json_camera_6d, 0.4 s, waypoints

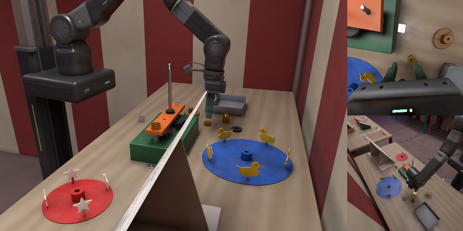R 121 -12 1006, -8 92 37, 6 -37 93, 42. Base. Camera 426, -1 -93 -38
{"arm": {"position": [0.121, -0.012, 1.006], "rotation": [-0.995, -0.093, 0.029, 0.061, -0.369, 0.927], "gripper": 0.042}, "base": [0.000, 0.000, 0.000]}

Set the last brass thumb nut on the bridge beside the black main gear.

{"arm": {"position": [0.123, -0.002, 1.032], "rotation": [-0.998, -0.050, -0.029, -0.008, -0.373, 0.928], "gripper": 0.042}, "base": [0.000, 0.000, 0.000]}
